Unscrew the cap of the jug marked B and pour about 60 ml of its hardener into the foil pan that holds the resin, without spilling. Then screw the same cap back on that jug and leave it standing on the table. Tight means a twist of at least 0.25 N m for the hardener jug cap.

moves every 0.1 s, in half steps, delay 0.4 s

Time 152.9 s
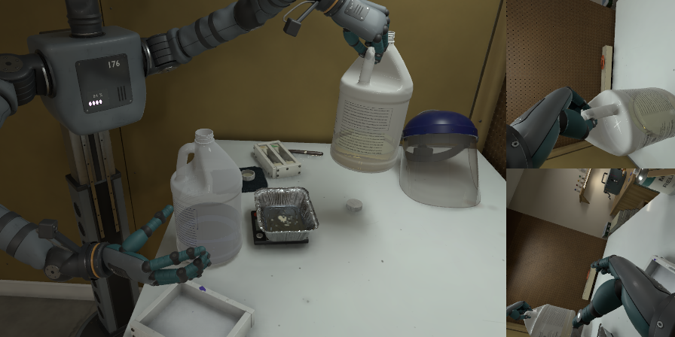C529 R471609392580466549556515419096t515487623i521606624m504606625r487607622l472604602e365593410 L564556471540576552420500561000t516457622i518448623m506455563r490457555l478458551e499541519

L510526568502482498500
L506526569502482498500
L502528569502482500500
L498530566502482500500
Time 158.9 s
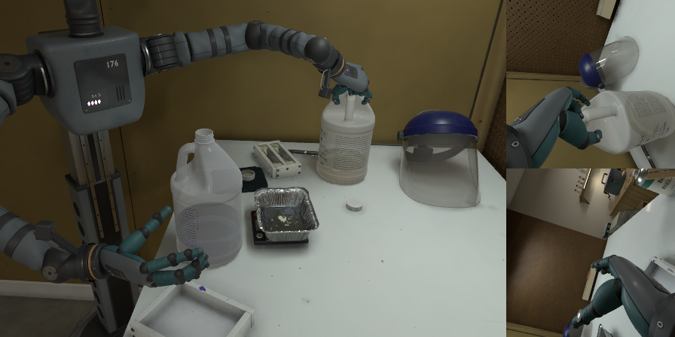C529 R470609391580466549556515419096t515487623i521606624m504606625r487607622l472604602e365593409 L567599527505579561400501506034t515483624i515411624m507456572r490460565l478460557e502561556

L499504506t500501500i500499500
L499486492m500499504
L499462476t500503500i500498500
L496446463t500502500m500499499
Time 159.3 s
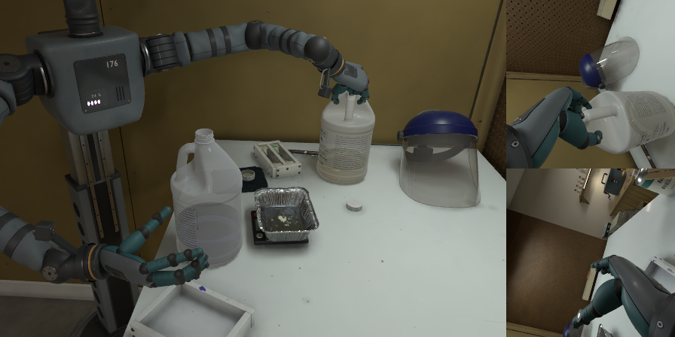C529 R470609391580466549556515419096t515487623i521606624m504606625r487607622l472604602e365593409 L567599526505579561400502506030t515484624i515422625m506457575r490460566l479460559e502561556

L495450457498500500500t500503500i500498500m500500497
L505490446488504501500t500507500i500494500m500500496
R496500502 L513536439476508501500i500494500e508502467
L515564443471508503500m500501498e507512477
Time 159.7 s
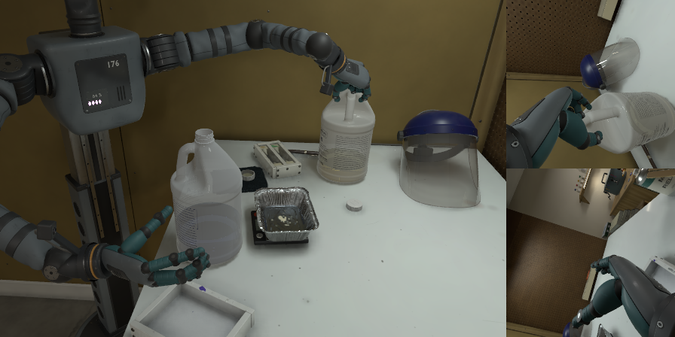C529 R471609392580466550557515419096t515487623i521606624m504606625r487607622l472604602e365593409 L567595524504579561400501506032t515485624i515420625m506456579r490460566l479460559e503560553

L508574451469504502500e506520487
L499580458469502502500
R496498502 L494582463469502502500
L494584467471500503500
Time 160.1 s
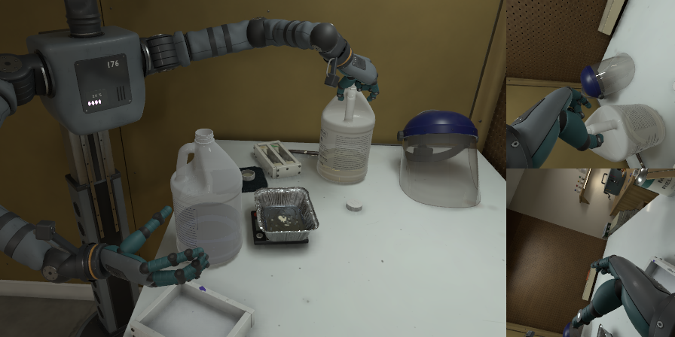C529 R471609391580466549556515419096t515487623i521606624m504606625r487607622l472604602e365593409 L569594512505584553400500509040t515491624i515415625m506456575r490460566l479460559e505558545

L493584471473498503500
L493582473473498503500
L493578475476498501500
L497566477480498500500
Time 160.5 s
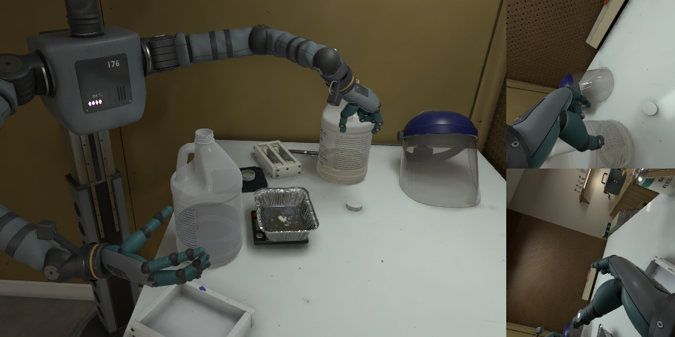C529 R471609391580466549556515419096t515487623i521606624m504606625r487607622l472604602e365593409 L570614500503595531401500511043t515493624i515414625m506457574r490460566l479460559e505565545

L498556480484498498500e502518484
L498548480486498498500e502518480
L500542482488498499500e500518482
L499524490492498499500e499510488
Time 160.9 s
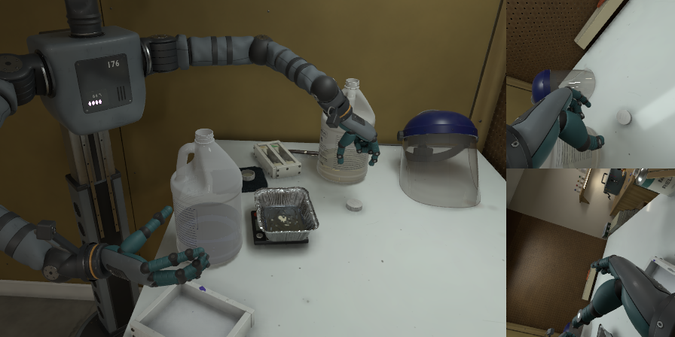C529 R471609391580466549556515419096t515487623i521606624m504606625r487607622l472604602e365593409 L569633493501599513400499509043t515493624i515414625m506457574r490460566l479460559e506571545

hold
L496498502
hold
hold
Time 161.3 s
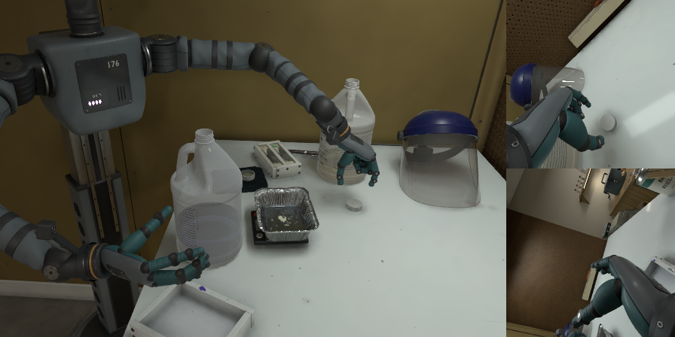C529 R471609391580466549556515419096t515487623i521606624m504606625r487607622l472604602e365593409 L570643488501600503400501508043t515493624i515414625m506457574r490460566l479460559e506574542

Lt500502501i501497501m500500504
Lt500508501i503490501m499495523
Lt500514500i506486500m499471544
Lt500516498i506487499m500448544
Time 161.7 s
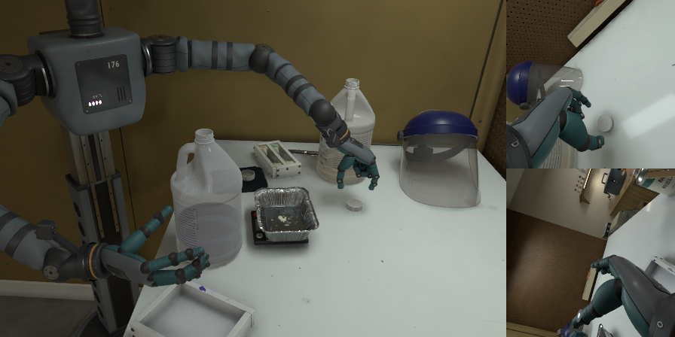C529 R471609391580466549556515419096t515487623i521606624m504606625r487607622l472604602e365593409 L569644488501600502400501507043t515493624i515414625m506457574r490460566l479460559e506574542

Li504491499m502447528
Li503494498m501462508
Lt500503499m501481500
Lm500492500
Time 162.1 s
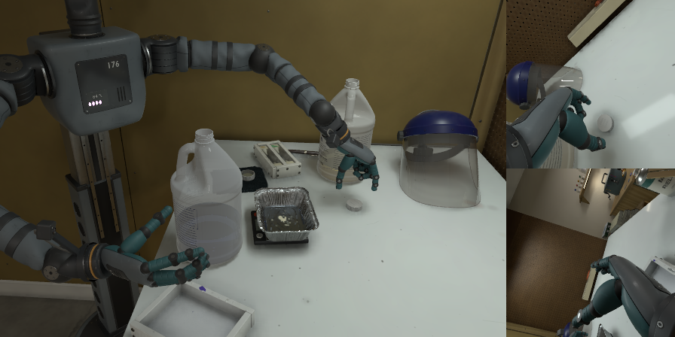C529 R471609391580466549556515419096t515487623i521606624m504606625r487607622l472604602e365593409 L570644488501600502400501507057t515501625i518404626m505453598r490460566l479460559e506574542

Li501497499
Lm500499500
hold
hold
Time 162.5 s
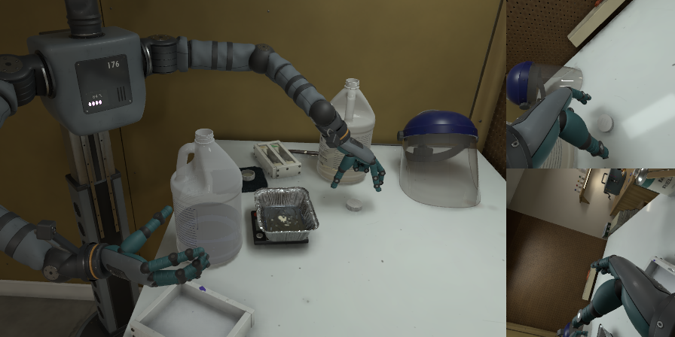C529 R471609391580466549556515419096t515487623i521606624m504606625r487607622l472604602e365594409 L569644488501600502400501507096t515511623i523397625m506397625r490460566l479460559e506574542

hold
hold
hold
hold
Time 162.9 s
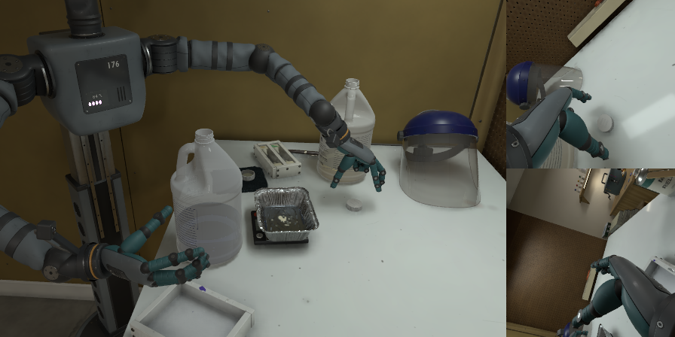C529 R471609391580466549556515419096t515487623i521606624m504606625r487607622l472604602e365594409 L569644488501600502400501507096t515512623i524396625m506394625r490460566l479460559e506574542

hold
hold
hold
hold
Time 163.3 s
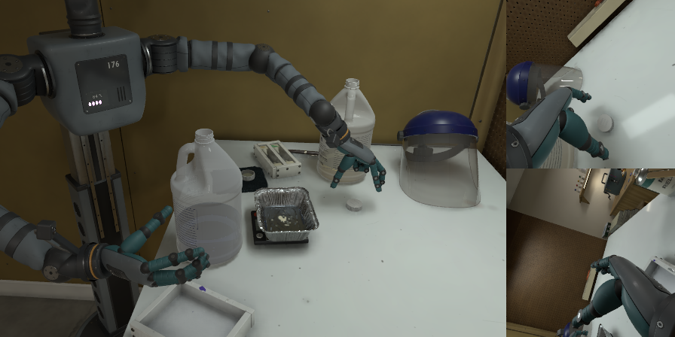C529 R471609391580466549556515419096t515487623i521606624m504606625r487607622l472604602e365594409 L569644488501600502400501507096t515512623i524396625m506394625r490460566l479460559e506574542

hold
hold
hold
hold
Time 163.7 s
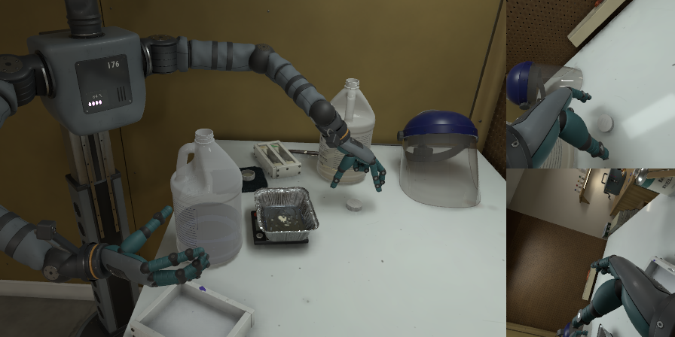C529 R471609391580466549556515419096t515487623i521606624m504606625r487607622l472604602e365594409 L569644488501600502400501507096t515512623i524396625m506394625r490460566l479460559e506574542

hold
hold
hold
hold
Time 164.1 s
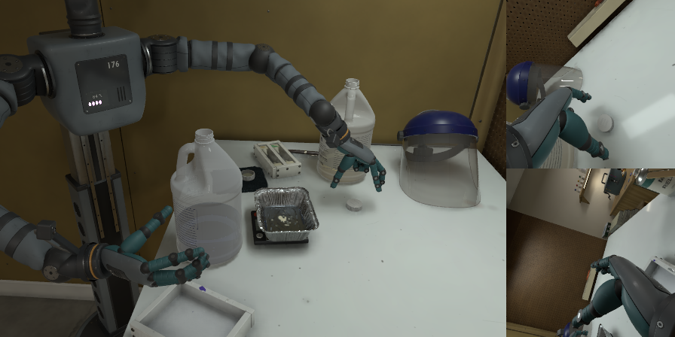C529 R471609391580466549556515419096t515487623i521606624m504606625r487607622l472604602e365594409 L569644488501600502400501507096t515512623i524396625m506394625r490460566l479460559e506574542

hold
hold
hold
hold
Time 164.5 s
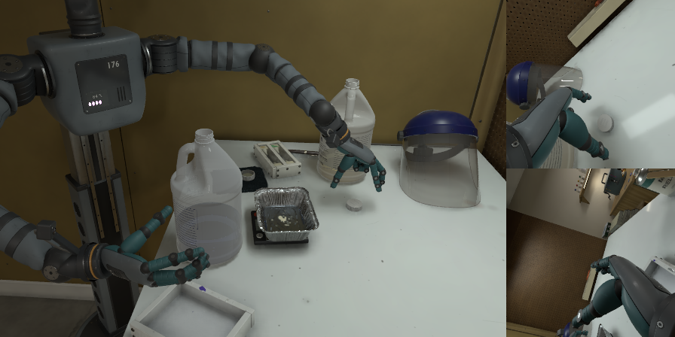C529 R471609391580466549556515419096t515487623i521606624m504606625r487607622l472604602e365594409 L569644488501600502400501507096t515512623i524396625m506394625r490460566l479460559e506574542

L498518500t500493501i500502500m500503500
L498540500t500487501i500508500m500508500
L498546500t500484501i500511500m500512500
L498540500t500486500m500512500
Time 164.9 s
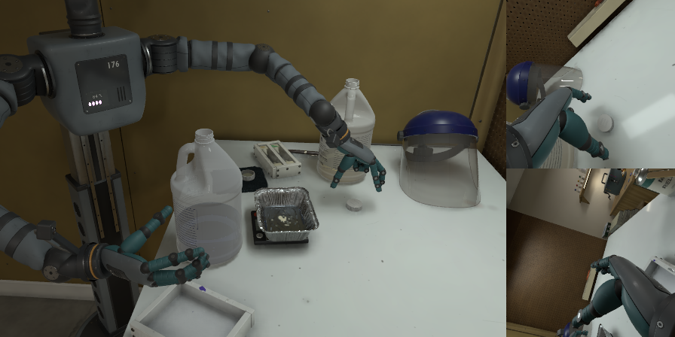C529 R471609391580466549556515419096t515487623i521606624m504606625r487607622l472604602e365594409 L569644488501600502400501507096t515512623i524396625m506394625r490460566l479460559e506574542

L496532502t500493500i500509499m500512500
L496526502t500493500i500505500m500512500
L498518502i500506500m500505500
L496512500i500505500m500505500
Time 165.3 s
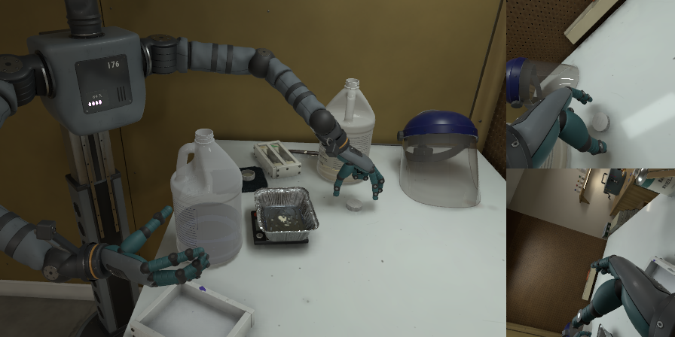C529 R471609391580466549556515419096t515487623i521606624m504606625r487607622l472604602e365594409 L570652488501600502400501507079t515499624i523406626m506403625r490460566l479460559e506578539

L496504500t501492500i500505500
L496502502t502484499i500508500m500507499r500500497l500500498
Lt501500500i500501500m500501500r500500501l500501500
Lt501500500i500502500m500502500r500500501
